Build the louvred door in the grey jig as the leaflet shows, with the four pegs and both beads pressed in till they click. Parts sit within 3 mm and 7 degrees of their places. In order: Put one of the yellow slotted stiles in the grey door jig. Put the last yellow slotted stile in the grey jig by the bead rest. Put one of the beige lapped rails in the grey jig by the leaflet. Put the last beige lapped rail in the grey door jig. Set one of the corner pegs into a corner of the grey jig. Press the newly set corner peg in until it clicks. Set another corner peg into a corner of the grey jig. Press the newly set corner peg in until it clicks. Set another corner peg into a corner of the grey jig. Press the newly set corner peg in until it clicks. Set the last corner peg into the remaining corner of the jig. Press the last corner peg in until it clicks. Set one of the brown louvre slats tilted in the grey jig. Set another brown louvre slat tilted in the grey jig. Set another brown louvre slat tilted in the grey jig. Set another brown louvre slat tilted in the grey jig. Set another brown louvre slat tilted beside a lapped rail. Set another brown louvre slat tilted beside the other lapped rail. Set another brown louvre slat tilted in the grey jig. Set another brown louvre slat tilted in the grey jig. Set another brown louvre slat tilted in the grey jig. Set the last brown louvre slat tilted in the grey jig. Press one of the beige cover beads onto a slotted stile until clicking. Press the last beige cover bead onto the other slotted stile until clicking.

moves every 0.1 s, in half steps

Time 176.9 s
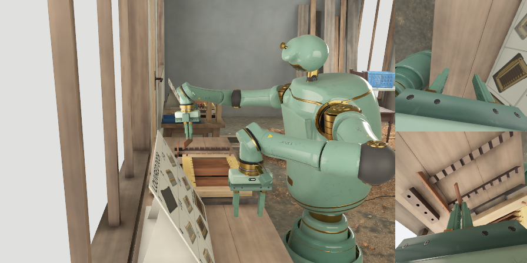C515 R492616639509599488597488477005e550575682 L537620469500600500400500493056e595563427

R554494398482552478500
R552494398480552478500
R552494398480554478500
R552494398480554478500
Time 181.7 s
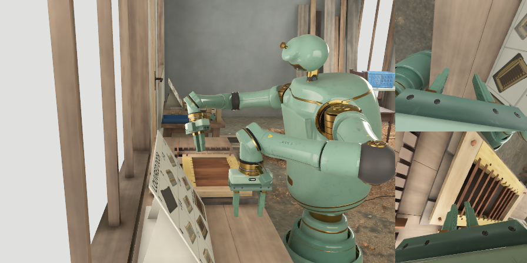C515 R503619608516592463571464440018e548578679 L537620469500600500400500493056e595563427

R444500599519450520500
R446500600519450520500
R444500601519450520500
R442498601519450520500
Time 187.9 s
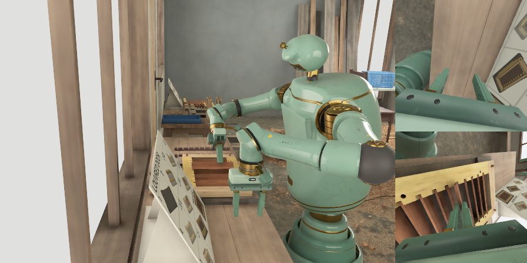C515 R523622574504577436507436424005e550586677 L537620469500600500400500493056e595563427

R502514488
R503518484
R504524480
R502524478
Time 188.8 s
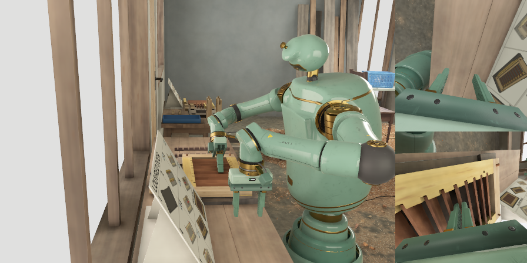C515 R524628568504577436507436424005e548591672 L537620469500600500400500493056e595563427

R500500500500500500508
hold
hold
R502496502
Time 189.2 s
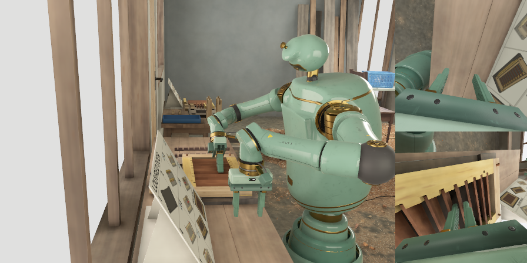C515 R523629568504577436507436424013e548592672 L537620469500600500400500493056e595563427

R502486511
R498474520502498500500
R487464528503490505500
R477462526507482507500
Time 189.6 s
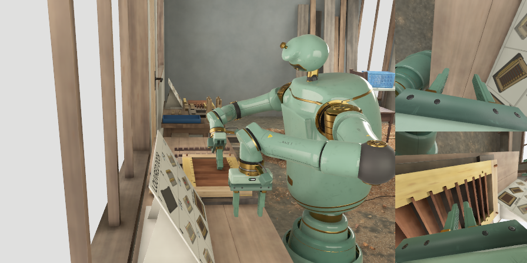C515 R523624572505577437510437423013e548588674 L537620469500600500400500493056e595563427

R468474516508474510500
R464486505510468512527
R464492497511464514500
R464496495513464515500
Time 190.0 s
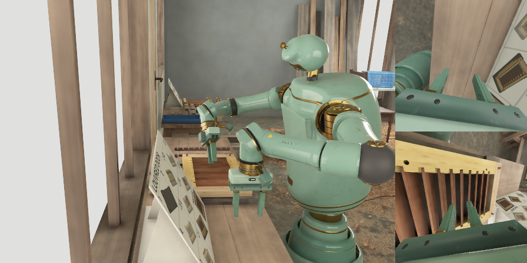C515 R515620574511582444533444424040e542584670 L537620469500600500400500493056e595563427

R462498495512466512500
R462500495512466512500
R463502493511466514500
R463500493511466514500
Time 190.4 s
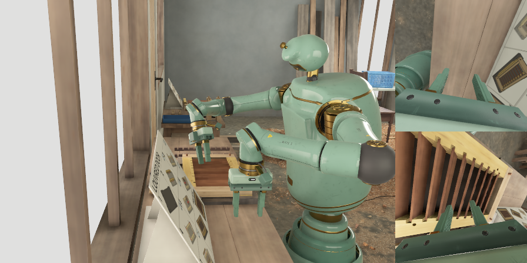C515 R507620573516588456557455431040e535581660 L537620469500600500400500493056e595563427

R461500492511466514500
R461500492511466514500
R461500492513466515500
R461500492513466515500
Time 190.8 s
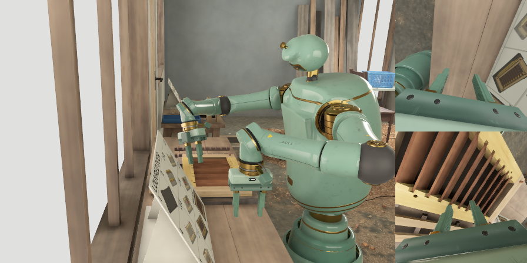C515 R499620571517593468577467445040e530578649 L537620469500600500400500493056e595563427

R460500494511466514500
R460500494511468514500
R459500492511468516500
R459500492511466516500
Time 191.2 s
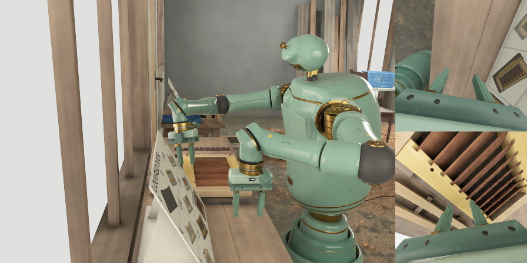C515 R490620570514597481591480464040e527575639 L537620469500600500400500493056e595563427

R459500492511466514500
R459500492511466514500
R459504492511466514500
R459506492511466516500
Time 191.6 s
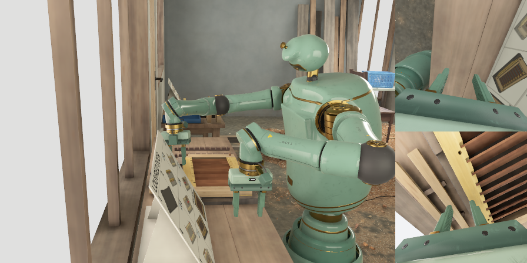C515 R481621568508599492599491488040e525573627 L537620469500600500400500493056e595563427

R459514492511466516500
R461522492510470514500
R476530495506482509500
R492532498
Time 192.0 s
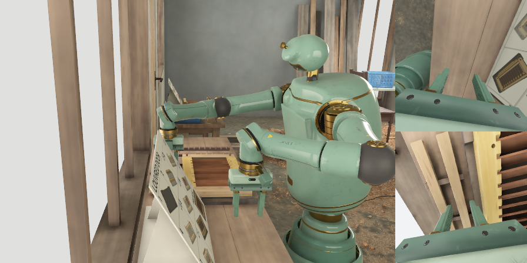C515 R474625567500600500600500508040e526574618 L537620469500600500400500493056e595563427

R500522500
hold
R500500500
hold
hold
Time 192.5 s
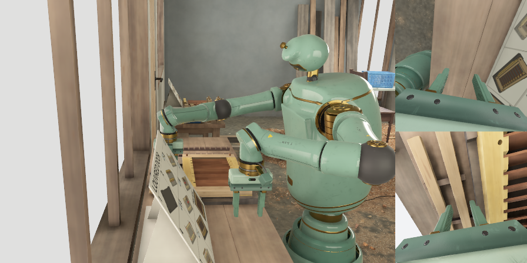C515 R474628567499600500600501508040e526576618 L537620469500600500400500493056e595563427

hold
R502508500
R500518500
R500522500
R500518500
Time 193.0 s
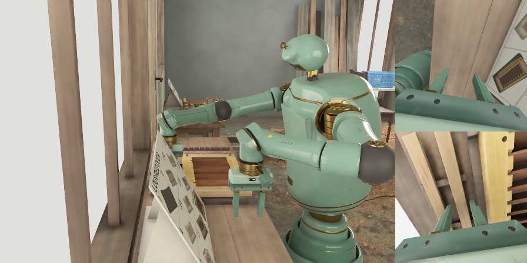C515 R473632567500600500600500508040e526578618 L537620469500600500400500493056e595563427

R502510500500498502500
hold
hold
hold
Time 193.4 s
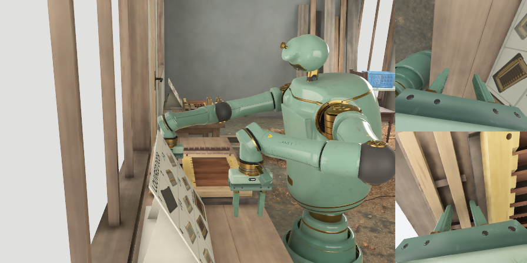C515 R474633567499600500600501509040e526579618 L537620469500600500400500493056e595563427

R500500500500502500460
hold
R502498500500500500500
hold
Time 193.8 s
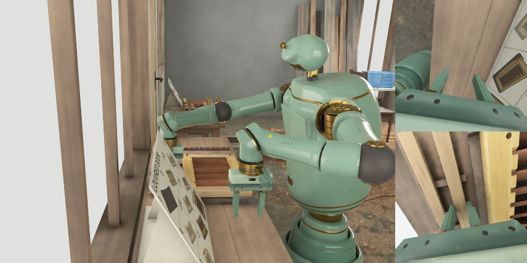C515 R474633567499600500600501508025e526579618 L537620469500600500400500493056e595563427

hold
R500498500
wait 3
R502486500
R504472501
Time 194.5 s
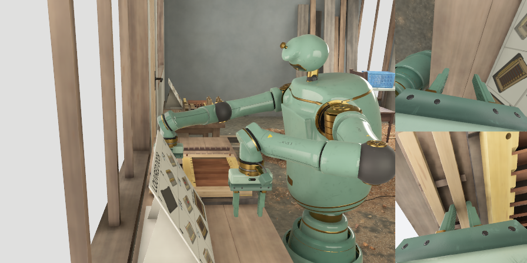C515 R474632567499600500600501508025e526578618 L537620469500600500400500493056e595563427

R520454502
R540442504
R562442508
R576454508
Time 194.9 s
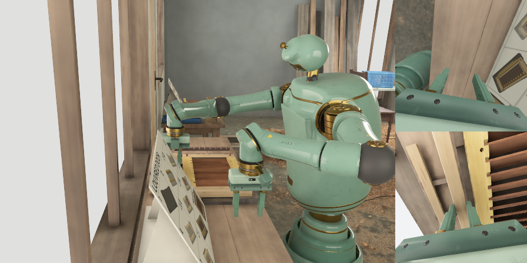C515 R481621567497600499600503508025e525574627 L537620469500600500400500493056e595563427

R578476507501500496500
R570498507
R542514504
R516522501
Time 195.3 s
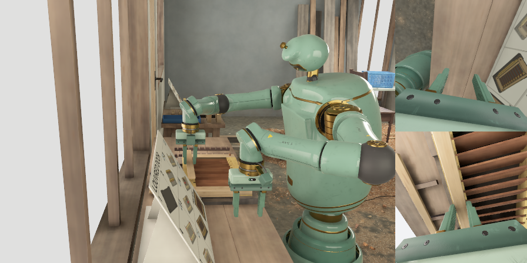C515 R494620568498600499600502508025e526574635 L537620469500600500400500493056e595563427

R504516501
hold
hold
hold
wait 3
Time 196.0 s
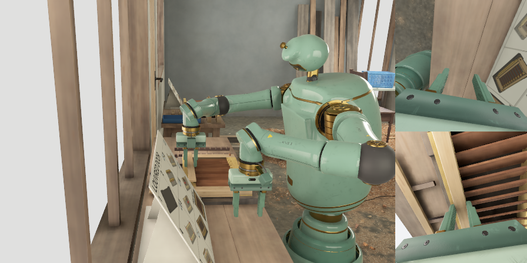C515 R495622568499600500600501508025e526575635 L537620469500600500400500493056e595563427

R500506500
R500512500
R500512500
R500508500
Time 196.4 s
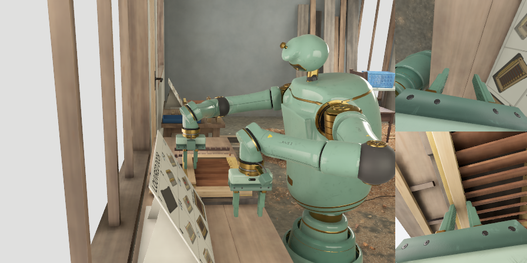C515 R494624568499600500600501508025e526576635 L537620469500600500400500493056e595563427

R502506500
hold
hold
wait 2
R500502500
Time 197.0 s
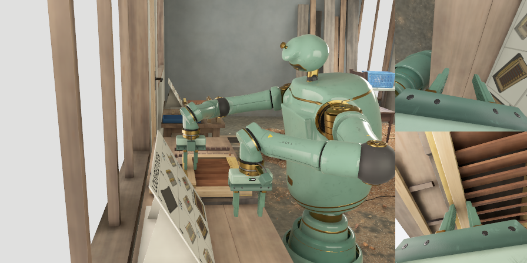C515 R494625568499600500600501508025e526577635 L537620469500600500400500493056e595563427

R500508500
R502510500
R502510500
R500510500
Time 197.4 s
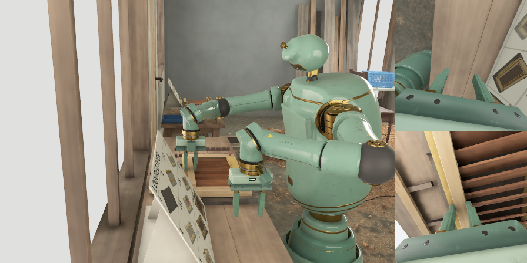C515 R494626568499600499600501508025e527577635 L537619469500600500400500493056e595563427

hold
R500506500
R500502500
R500498500
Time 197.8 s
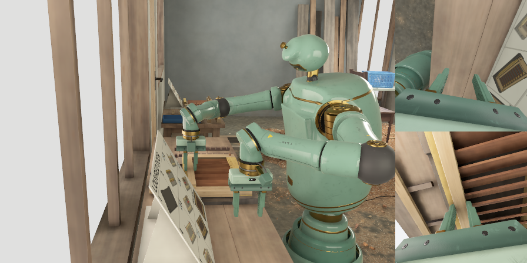C515 R494626568499600499600501508025e526577635 L537620469500600500400500493056e595563427

R500494500
hold
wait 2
R500496500
R500500500500500500515
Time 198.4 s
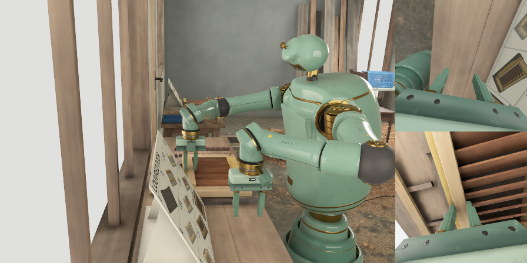C515 R494626568499600500600501508025e526577634 L537619469500600500400500493056e595563427

hold
hold
hold
R502498500
R502486500
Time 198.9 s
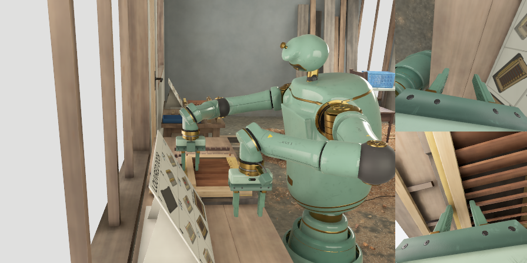C515 R494625568499600500600501508040e526577634 L537620469500600500400500493056e595563427

R502472500
R502456500
R500444500
R500448500
